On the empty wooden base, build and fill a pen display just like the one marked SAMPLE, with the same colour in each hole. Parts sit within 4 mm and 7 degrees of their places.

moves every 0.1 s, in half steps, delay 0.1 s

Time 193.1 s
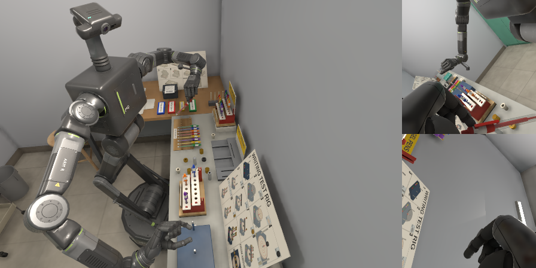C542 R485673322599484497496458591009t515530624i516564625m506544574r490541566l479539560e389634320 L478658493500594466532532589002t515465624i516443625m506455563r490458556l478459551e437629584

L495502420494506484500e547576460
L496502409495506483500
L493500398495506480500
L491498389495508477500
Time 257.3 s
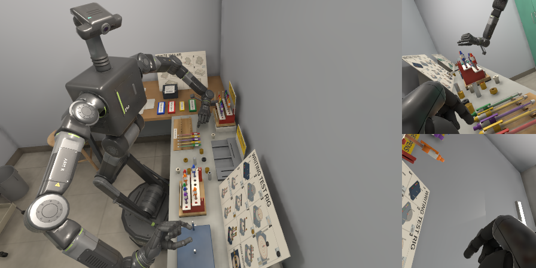C542 R485673322599484497496458591009t515530624i516564625m506544574r490541566l479539560e389634320 L488714508471580447492553585009t515470624i515436625m507457574r490460566l479461559e448642576

L497516497
L493532490e494532487
L492540485e491544481
L492542483500500503500e490544480
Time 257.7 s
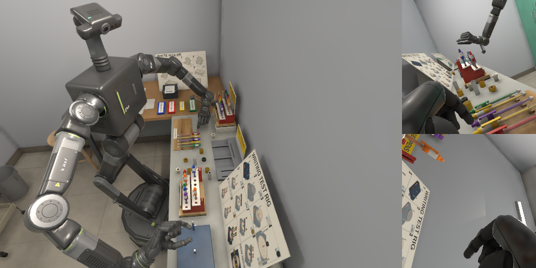C542 R485673322599484497496458591009t515530624i516564625m506544574r490541566l479539560e389634320 L487718507471580447492553585009t515470624i515436625m507457574r490460566l479461559e448645574

L492534483e492534483
L491526487e492524488
L496514493
hold
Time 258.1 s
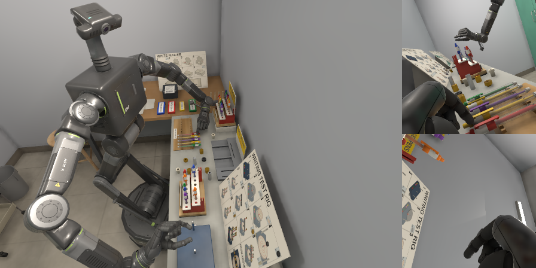C542 R485673322599484497496458591009t515530624i516564625m506544574r490541566l479539560e389634320 L485725504470580447491553585009t515470624i515436625m507457574r490460566l479461559e446653571

hold
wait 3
L501500499
hold
hold
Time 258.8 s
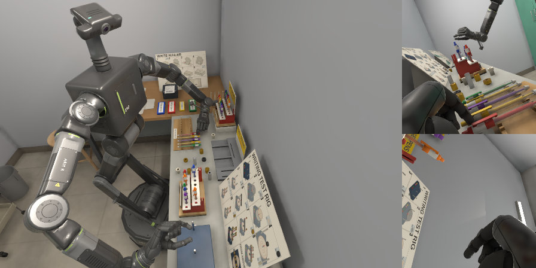C542 R485673322599484497496458591009t515530624i516564625m506544574r490541566l479539560e389634320 L485726503470580447491553585009t515470624i515436625m507457574r490460566l479461559e446654570

hold
L499498501
Lt500498500i500502500
L499498501t500496500i500504500e493504501
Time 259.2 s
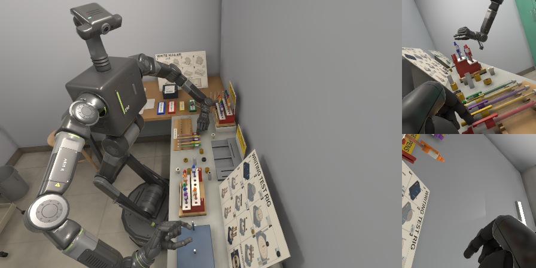C542 R485673322599484497496458591009t515530624i516564625m506544574r490541566l479539560e389634320 L485726503470580447491553585009t515470624i515436625m507457574r490460566l479461559e446654570

Li500504500
Lt500496500i500504500
Lt500497500i500504500
Lt500501500i500501500
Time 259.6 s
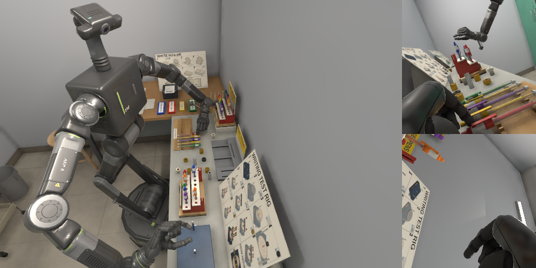C542 R485673322599484497496458591009t515530624i516564625m506544574r490541566l479539560e389634320 L485726503470580447491553585003t515466624i515440625m507457574r490460566l479461559e445654570

Lt500500499r500500499
Lm500500499l500500499
L501498501t500498500i500502500
L500492500504502499500r500500499
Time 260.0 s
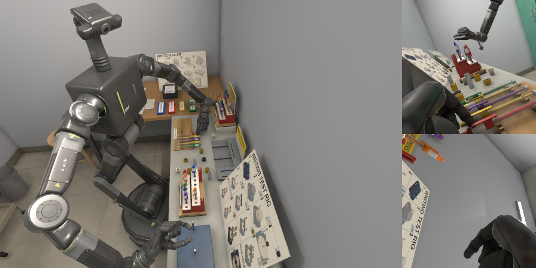C542 R485673322599484497496458591009t515530624i516564625m506544574r490541566l479539560e389634320 L485726503470580447491553585003t515467624i516440626m507457574r490460565l479461559e445654570

L500488500507506499500
L500484497509508498500
L500484497510508499500m500500499
L499482499513508499500
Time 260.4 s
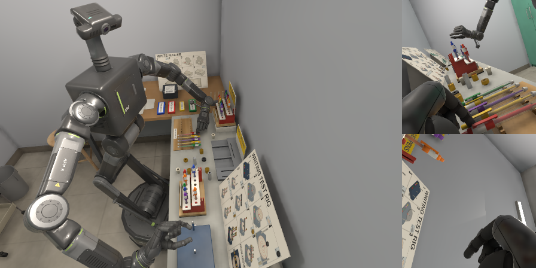C542 R485673322599484497496458591009t515530624i516564625m506544574r490541566l479539560e389634320 L485724503469582452495549587003t515466624i516441626m507457573r490460565l479461558e446652571

L499480499513508499500
L496478498514508498500
L494476497514508498500
L494478497513506499500
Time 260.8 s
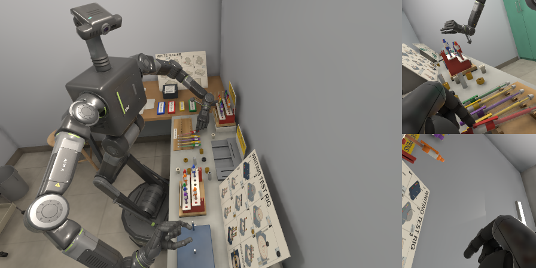C542 R485673322599484497496458591009t515530624i516564625m506544574r490541566l479539560e389634320 L485720503468587462500541591003t515466625i516441626m507457572r490460565l479461558e447648573

L496484498511504501500
L497490500
hold
hold
